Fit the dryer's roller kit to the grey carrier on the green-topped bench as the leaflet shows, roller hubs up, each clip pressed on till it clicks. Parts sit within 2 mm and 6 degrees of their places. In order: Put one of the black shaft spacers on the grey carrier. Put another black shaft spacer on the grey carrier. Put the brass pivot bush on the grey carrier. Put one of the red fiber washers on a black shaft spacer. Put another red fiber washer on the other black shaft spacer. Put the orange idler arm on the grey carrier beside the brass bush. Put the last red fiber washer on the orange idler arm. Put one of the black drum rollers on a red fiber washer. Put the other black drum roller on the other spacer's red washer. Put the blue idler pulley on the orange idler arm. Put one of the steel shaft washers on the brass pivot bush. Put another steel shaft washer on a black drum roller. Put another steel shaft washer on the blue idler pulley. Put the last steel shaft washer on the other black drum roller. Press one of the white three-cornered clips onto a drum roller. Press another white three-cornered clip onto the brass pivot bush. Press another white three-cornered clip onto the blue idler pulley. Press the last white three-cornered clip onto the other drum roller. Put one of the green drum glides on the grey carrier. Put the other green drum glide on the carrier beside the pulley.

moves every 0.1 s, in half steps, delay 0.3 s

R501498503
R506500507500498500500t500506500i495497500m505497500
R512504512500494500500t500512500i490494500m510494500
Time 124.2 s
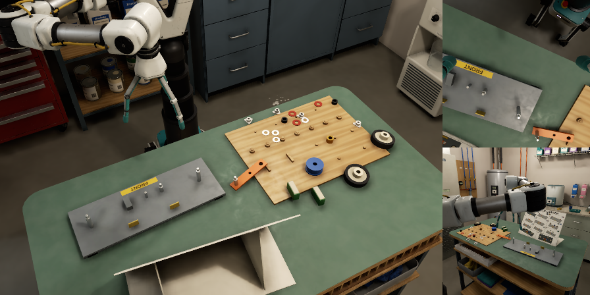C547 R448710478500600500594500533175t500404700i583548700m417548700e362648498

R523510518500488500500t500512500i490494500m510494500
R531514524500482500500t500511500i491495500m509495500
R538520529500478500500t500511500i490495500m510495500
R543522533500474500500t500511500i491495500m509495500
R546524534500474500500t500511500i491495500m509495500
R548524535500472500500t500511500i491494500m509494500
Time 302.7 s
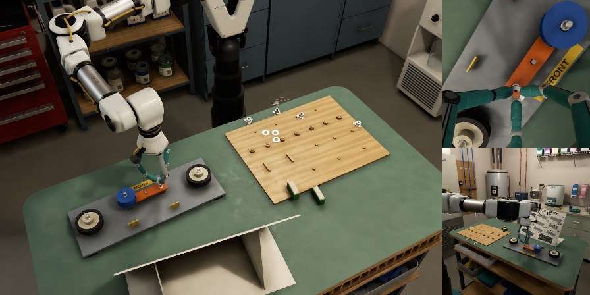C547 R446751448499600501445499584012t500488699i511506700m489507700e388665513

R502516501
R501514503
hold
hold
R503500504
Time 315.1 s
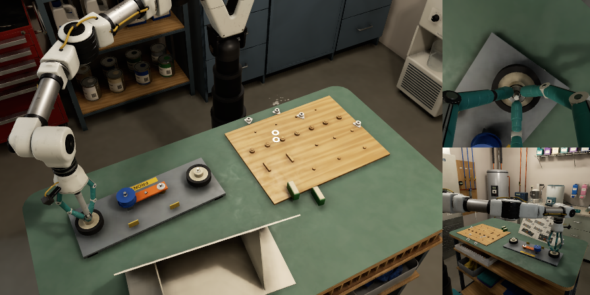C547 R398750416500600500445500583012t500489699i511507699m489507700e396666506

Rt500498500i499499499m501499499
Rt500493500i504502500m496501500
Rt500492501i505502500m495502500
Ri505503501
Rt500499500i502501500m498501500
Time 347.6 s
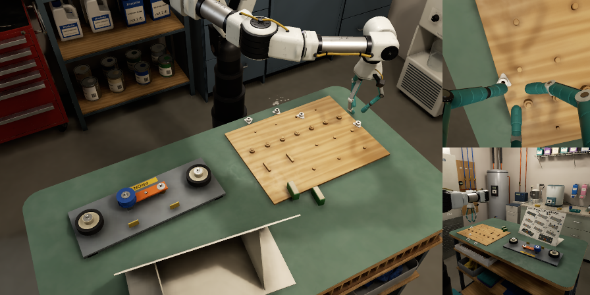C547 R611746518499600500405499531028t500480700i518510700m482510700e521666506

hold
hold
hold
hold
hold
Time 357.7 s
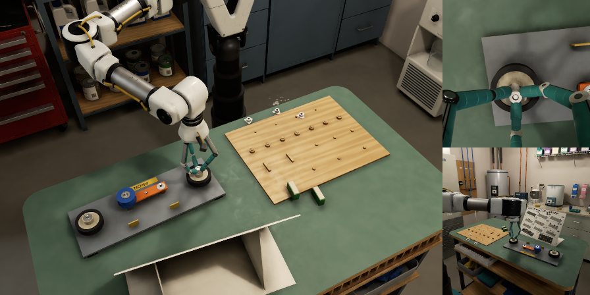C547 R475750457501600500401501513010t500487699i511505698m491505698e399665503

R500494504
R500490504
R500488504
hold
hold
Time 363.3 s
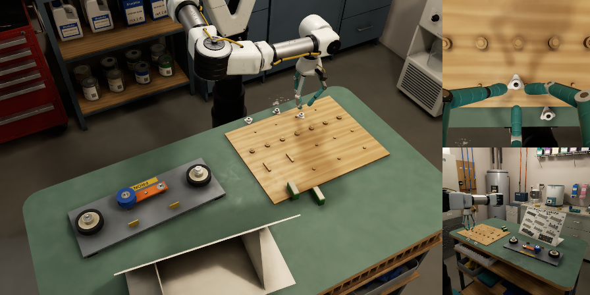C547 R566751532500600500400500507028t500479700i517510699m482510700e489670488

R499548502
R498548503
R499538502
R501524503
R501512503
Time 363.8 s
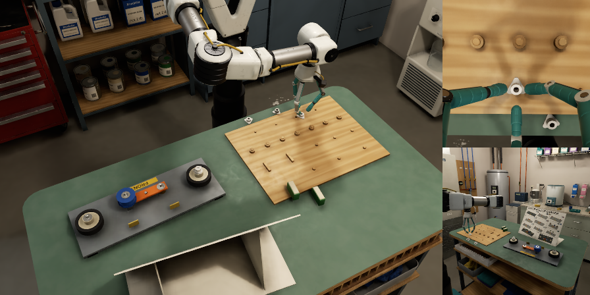C547 R566759532500600501400500506028t500479700i517510699m482510700e489675489

hold
hold
hold
hold
Rt500505500i496497500m505497500
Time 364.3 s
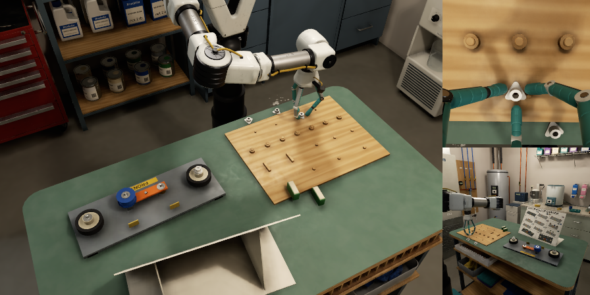C547 R566763532500600501400500506028t500479700i517510699m482510700e489677489

hold
Rt500505500i496498500
Rt500505500i496498500m505497500
Rt500505500i496498500
Rt500505500i496497500m505497500
Rt500503499i496498498m504497498
Rt500507497i490494496m510494496
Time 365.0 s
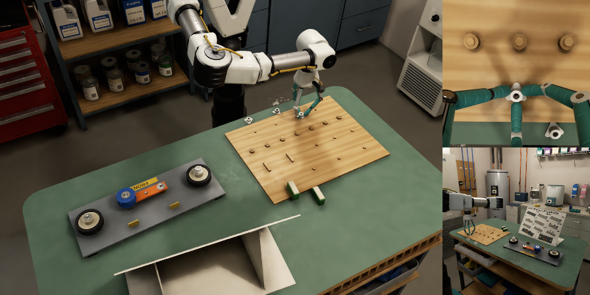C547 R566763532500600501400500506014t500486700i512507700m489507700e489677489

Rt500512495i484491493m516491493
Ri484491493m516491493
hold
Ri484490493m515492493
hold
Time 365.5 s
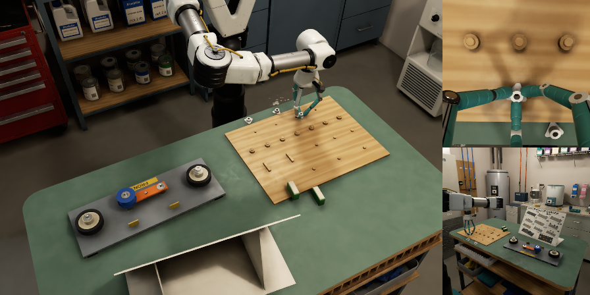C547 R566763532500600500400500506011t500489699i511507699m490506700e489677489

hold
R501476503
R499450502
R490418497497498501500
R476400486m515493494
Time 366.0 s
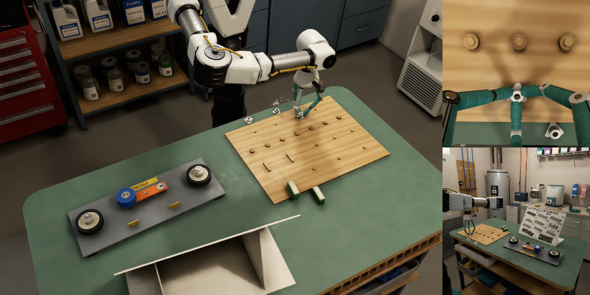C547 R566763532500600500400500506011t500489699i511506699m490505699e489677489

R450400467499496502500
R423410450
R399434434502496501500
R386454425500496500500
R379474421499494502500
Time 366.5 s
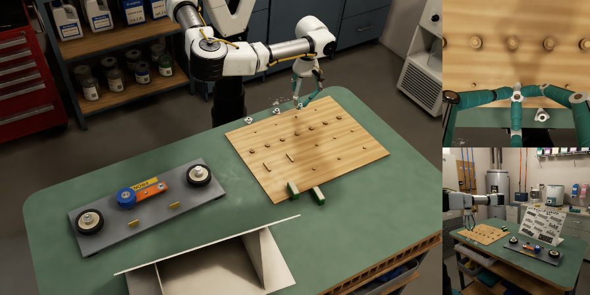C547 R561747529500600500400500505011t500489699i511506699m491506699e481667486

R379486418
R377492417501494503500
R377496417501496503500m515494494e349494516
R376498419501496503500e348494525
R376498419499496502500e352492534
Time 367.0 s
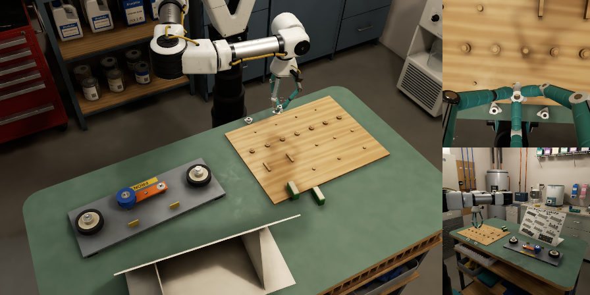C547 R538740513500600500400500502011t500489699i511506699m491506699e452664483

R376498419499496502500e355494542
R376498419499496502500e367496549
R376498419499496502500
R376498419499494502500
R377498417
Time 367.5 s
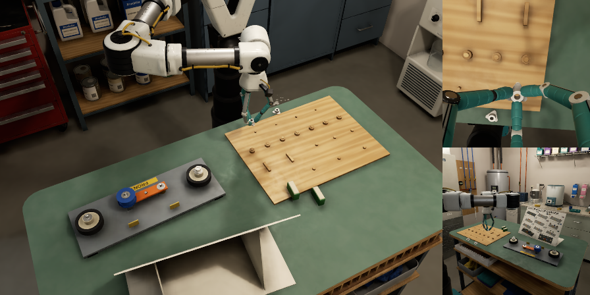C547 R516740498500600500400500499011t500489699i511506699m491506699e428663488

R377498417499494502500
R377498417
R376498419499496502500
R376496419499496502500
R376498419499496502500i483492493
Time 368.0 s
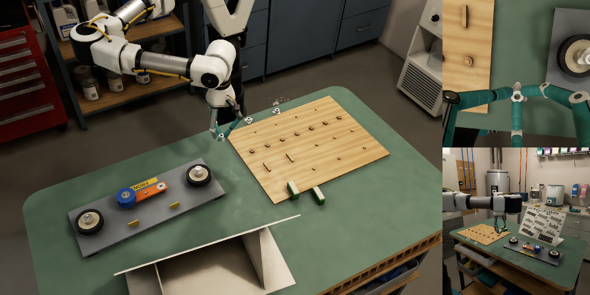C547 R491740481500600500400500496011t500489699i511506699m491506699e405662499

R377500417499496502500
R379504418498496503500
R386508425498496503500
R398514433499496502500
R421522449
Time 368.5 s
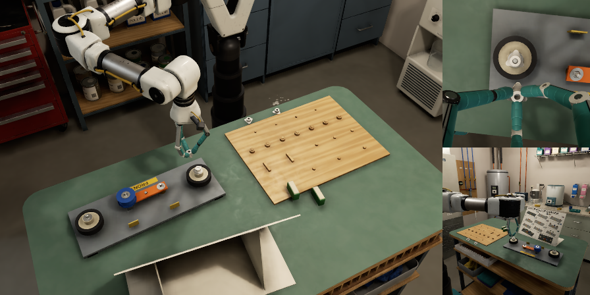C547 R466740464499600500400499493011t500489699i511507699m491506699e391663510

R444528464
R470522481
R486512492
R496502500497500501500
hold
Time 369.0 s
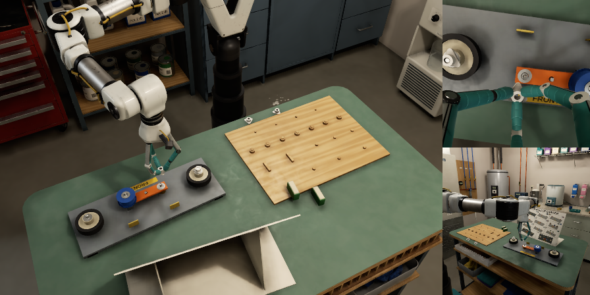C547 R447744452499600500400499490011t500489699i511507699m491506699e387663515

hold
Rt501509497i483491493m516494494
R502498501
R506508497
R509518491497504501500
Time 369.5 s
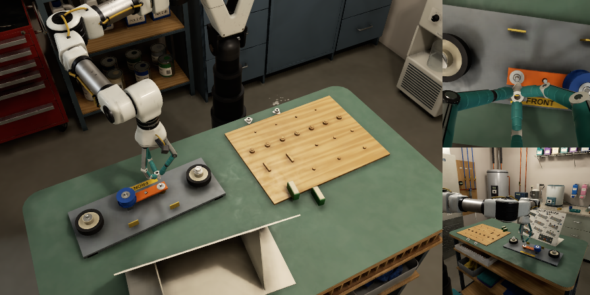C547 R445745450498600499400498490011t500489699i511507699m491506699e386664516

R510528490e509500489
R509532491497504501500
R506528494
R504524497
R502520501
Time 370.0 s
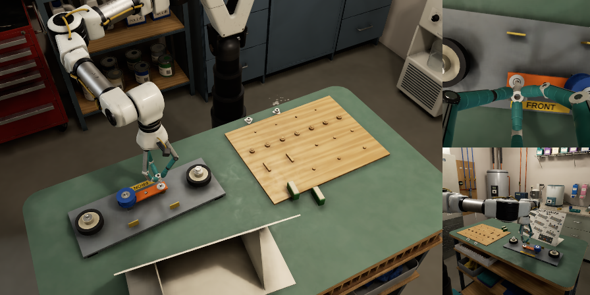C547 R446748449498600499400498492011t500489699i511507699m491507699e387664515

R503520504
hold
hold
R501500503
hold
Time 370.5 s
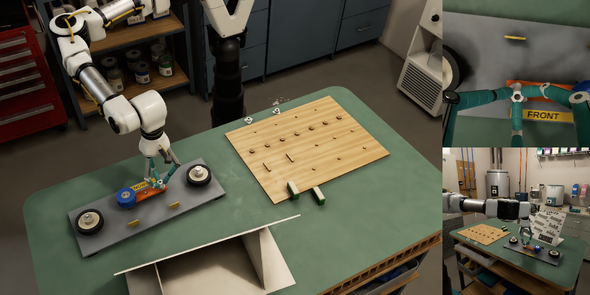C547 R447754448498600498400498492011t500489699i511507699m491507699e389665513

hold
R501502503500504500500
R501508503
R501512503500504500500t501509497i482491492m515493494
R501514503
R501518503500502500500
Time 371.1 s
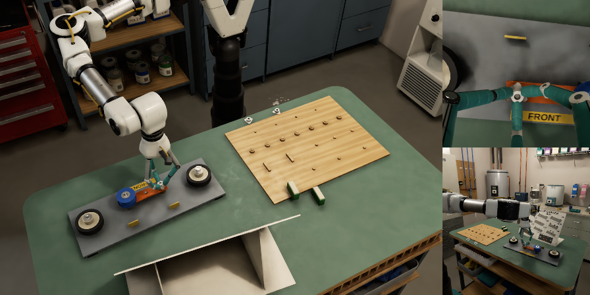C547 R447755448498600498400498494011t500489699i511507699m491507699e389665513

R501522503
R501524503
Rt500510496i485490494m515490494
R501516503
R499508502
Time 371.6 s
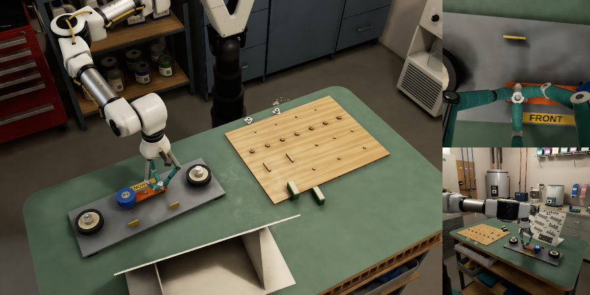C547 R447756448498600498400498495011t500490698i511507698m491507698e389665513

R499500502
R499492502
R501488503
R501486503
hold
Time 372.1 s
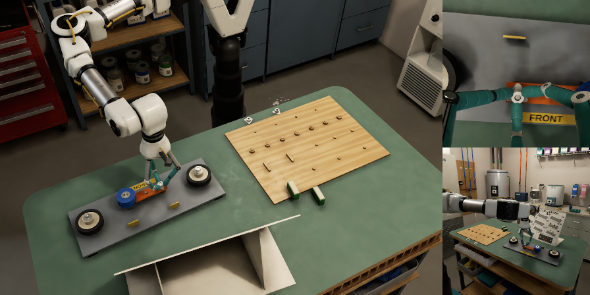C547 R447756448498600498400498495011t500489698i511507698m491506698e389665513

hold
hold
R502496505
Ri484492494m515492494
hold
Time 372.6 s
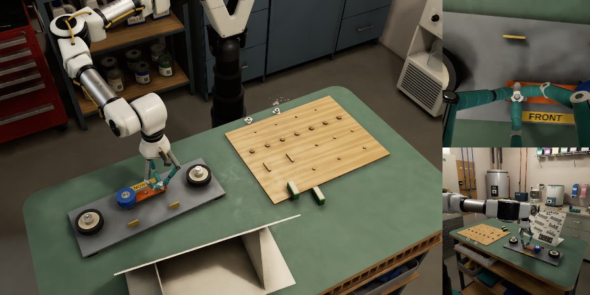C547 R447755448498600499400498495011t500489698i511506699m490506699e389665513

hold
R501496503
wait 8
Rt500506498i490495497m509495497
R501490503t500501500i498499500m502499500
R502488501t500499500i501500500m499500500
Rt500499500i501501500m499501500
Rt500498499i501501499m499501499
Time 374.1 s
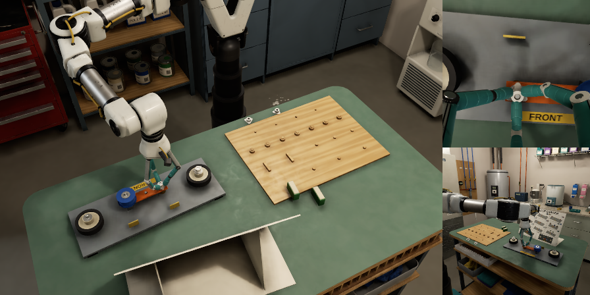C547 R447755448498600498400498495012t500488698i512507699m490506699e388665513

Ri502501499m498501499
Rt500495501i504502500m495503500
Rt500495501m495503500
Rt500495501
Rm498501500
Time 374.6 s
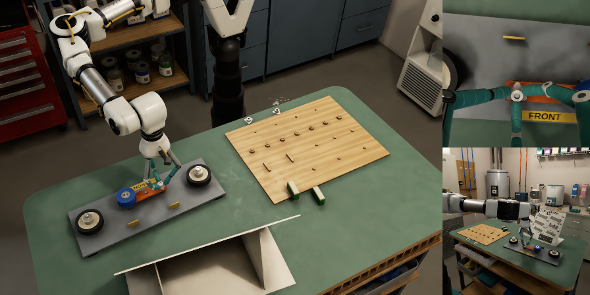C547 R447754448498600498400498495017t500486698i514508699m488508699e388665513

Ri501501500
R503496504
R503486504
R503466506
R511446513
R530430533
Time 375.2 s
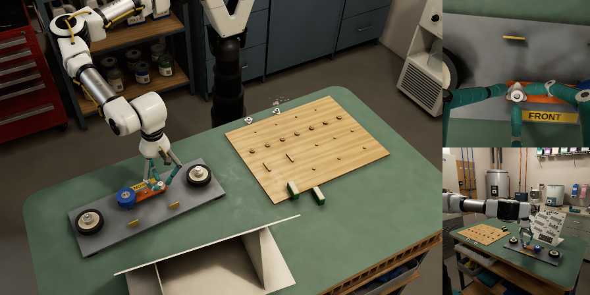C547 R447754448498600498400498495027t500480699i518510699m483510699e389665513

R555430554
R577440575
R593456591
R603472602
R609484605
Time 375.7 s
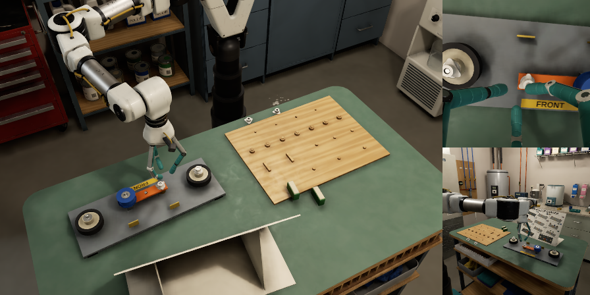C547 R452744452498600498400498495028t500480699i518510699m483510699e388663514

R610492606503502499500e536494465
R609496607e542498462
R609496607e550496457
R609498607501500498500
R609498607
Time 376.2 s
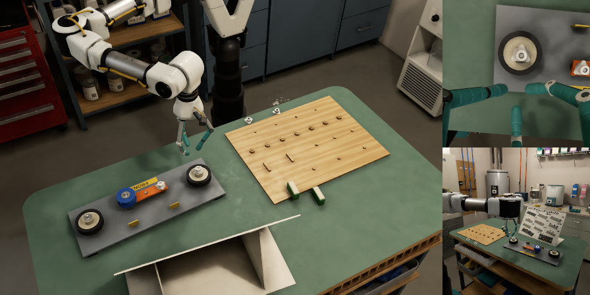C547 R472740472498600498400498495028t500480699i518510699m483510699e392663510

R609498607501500498500
R609498607
R608498606e598502445
R608498606e613504446
R609498607501500498500e622500450
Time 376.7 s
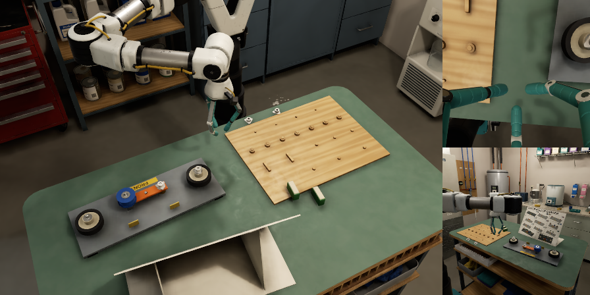C547 R496740494498600498400498496028t500480699i518510699m483510699e410663496

R609498607
R609498607
R609500607
R608504606501502498500
R608514606e650516490
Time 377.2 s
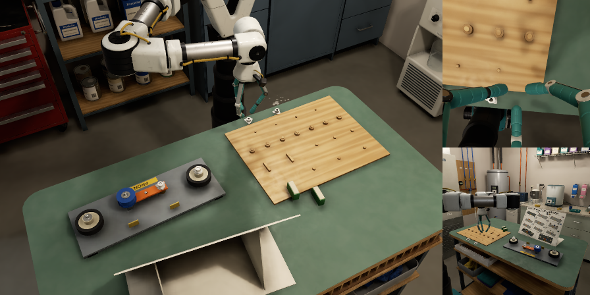C547 R518740514499600498400499496028t500480699i518510699m483510699e436663486

R602524601e644522501
R590540589501500498500e626528509
R570552571e597532511
R547558547e559536510
R527550529
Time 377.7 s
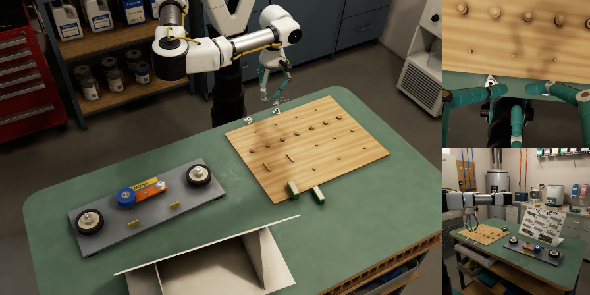C547 R539743534499600499400499497028t500480699i518510699m483510699e468666484

R513532514501500498500
hold
R503504504
hold
hold
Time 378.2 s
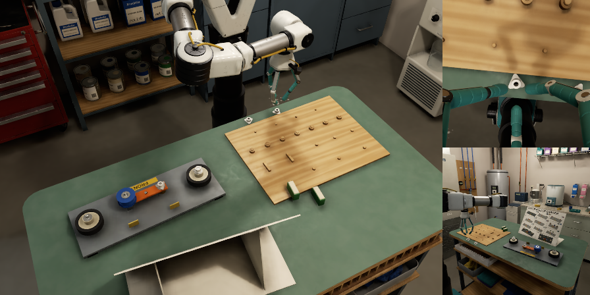C547 R545752540499600499400499497028t500480699i518510699m483510699e477671485

hold
R498512503
R498526503
R496538503500498500500
R496546503
R496548503
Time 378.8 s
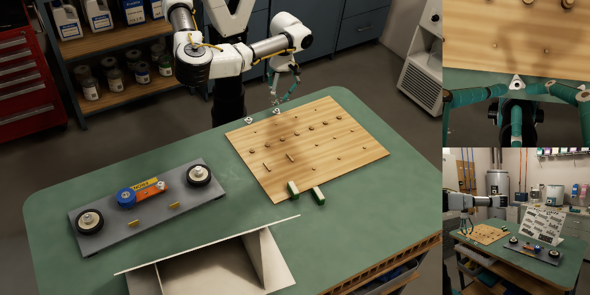C547 R545754540500600500400500496028t500480699i518510699m483510699e476673485

R498548503
R499540502
R501526503
R501514503
hold
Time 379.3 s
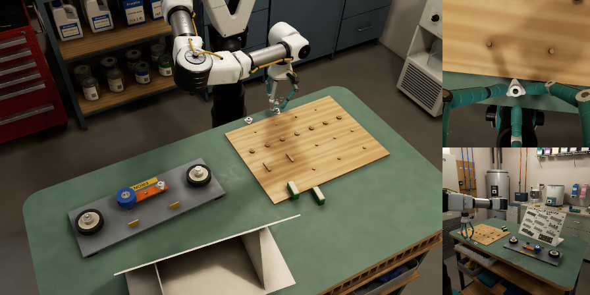C547 R544762540500600500400500496028t500480699i518510699m483510699e476677486

hold
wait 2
Rt500504500i497498500m503498500
hold
Rt500504500i497498500m503498500
Rt500504500i496498500m503498500
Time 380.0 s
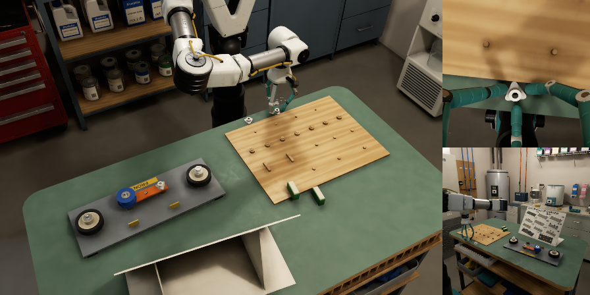C547 R544765540500600500400500496028t500480699i518510699m483510699e475679486

Rm503498500
Rt500504500i497498500m503498500
Rt500504500i496498500m503498500
Rt500499500i501500500m499500500
Rt500503499i495497498m505497498
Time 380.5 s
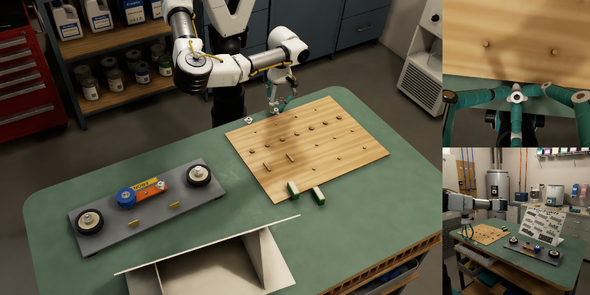C547 R544765540500600500400500496016t500487699i513507699m487507699e475679486

Rt500508497i489493496m511493496
Rt500512496i485491494m515491494
hold
Ri486493494m515492494
hold
Ri486494495
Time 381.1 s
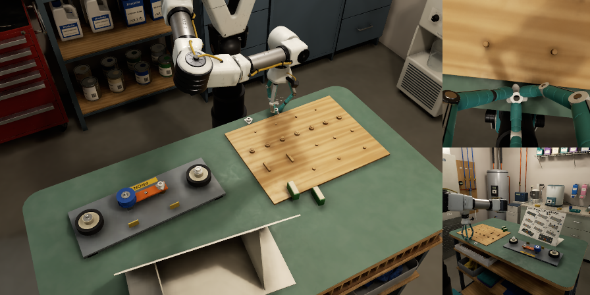C547 R544765540500600500400500496011t500489699i510505699m489506699e475679486

Rm515491494
hold
hold
R501474503
R499448502
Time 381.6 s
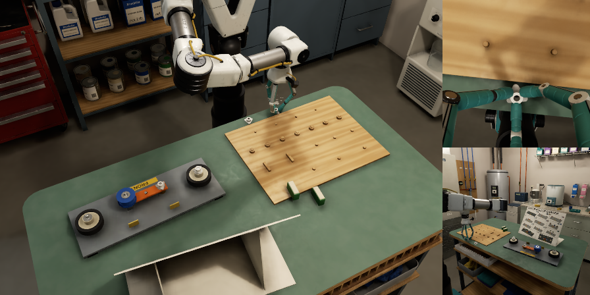C547 R544765540500600500400500496011t500489699i510506699m489506699e475679486

R495416497
R485396487500502500500
R461388467
R437394449500504500500
R414416429
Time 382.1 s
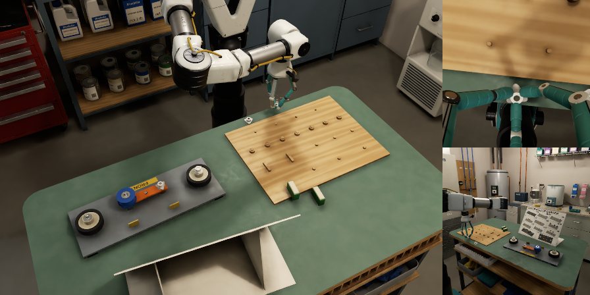C547 R543755539500600500400500496011t500489699i510506699m489506699e474674485

R397440417502504501500e338458498
R389464408501504503500
R385480406501506503500
R385490403
R384494405499506502500
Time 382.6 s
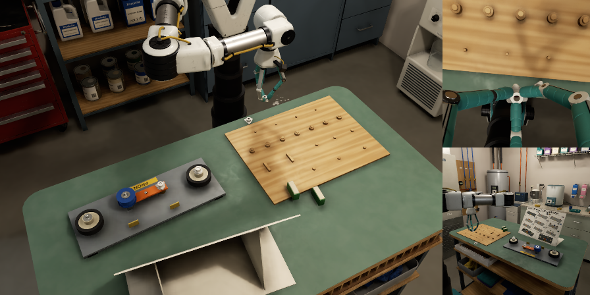C547 R529740527501600500400501498011t500489699i510506699m489506699e456665483

R384498405
R384498405500504500500
R383498402500504500500e357494575
R383498402499504502500
R383498402499506502500
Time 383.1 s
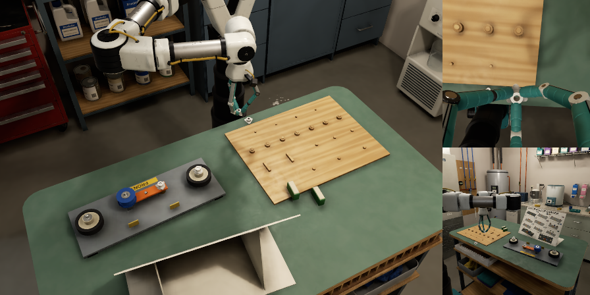C547 R504738506500600500400500502011t500489699i510506699m489506699e416663493

R385498403
R383498402499506502500
R383498402
R382498404499504502500
R382498404499504502500
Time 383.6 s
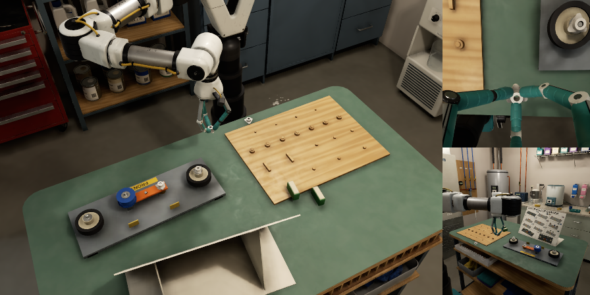C547 R483738488500600501400500505011t500489699i510506699m489506699e398662505

R383496402499506502500
R383496402i486495495
R383496402497506501500
R382498404
R383496402497504501500
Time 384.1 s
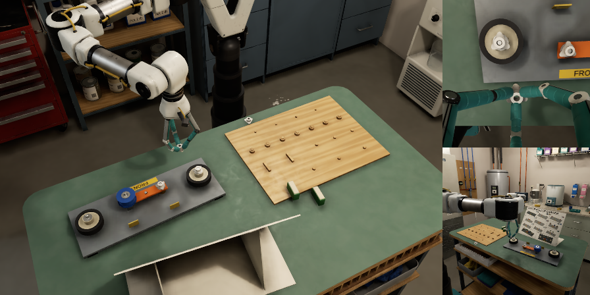C547 R459738468500600501400500508011t500489699i510506699m489506699e386663516

R384496405499504502500
R394498411499504502500
R404498421499504502500
R422496435
R438496451
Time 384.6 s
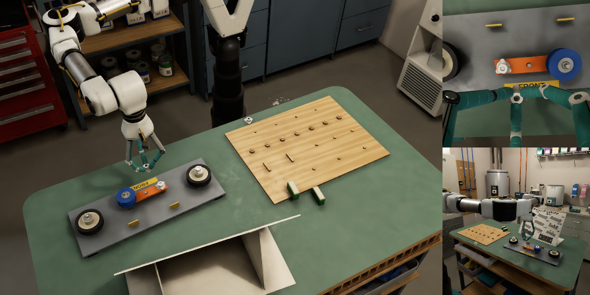C547 R436738449500600501401500511011t500489699i510506699m488506699e383663520

R461496471e505496491
Re503494495
hold
hold
hold
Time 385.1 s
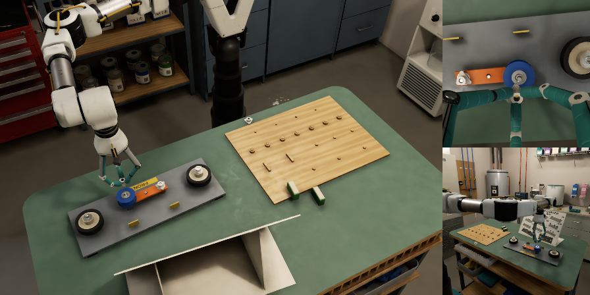C547 R422738437500600501401500512011t500489699i510506699m488506699e384663518

hold
R506508494
R509518489500498500500
R511530485500496500500
R507532488
R506530494
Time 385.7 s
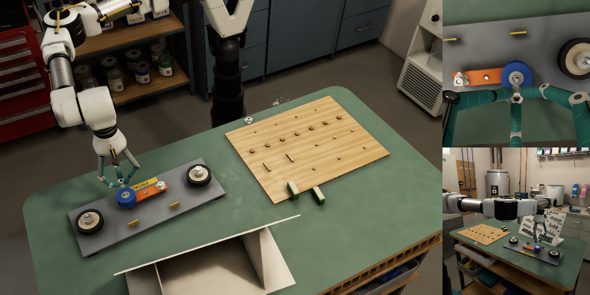C547 R422738437500600501401499512011t500489699i510506699m488506699e385662518

R503524499
R502520501
R501518503
R501512503
hold
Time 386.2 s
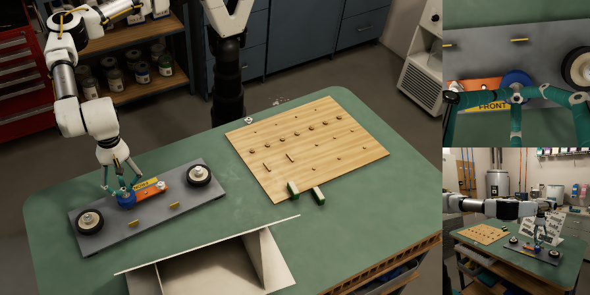C547 R423745434500600501401499511011t500489699i510506699m488506699e387663515

hold
hold
hold
R503502504499498502500t499509497i487493495m516492494
R503506504499496502500
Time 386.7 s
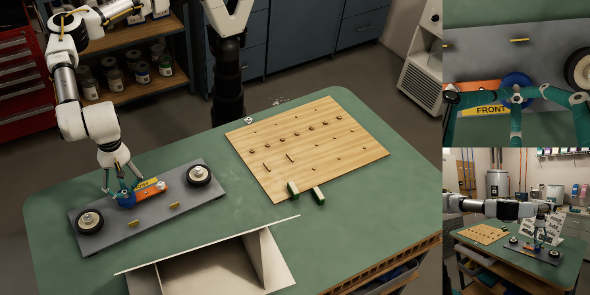C547 R423747434500600501401499511011t500489699i510507699m488506699e387664515

R501512503
R501514503
R501518503
R501522503
R501524503
hold
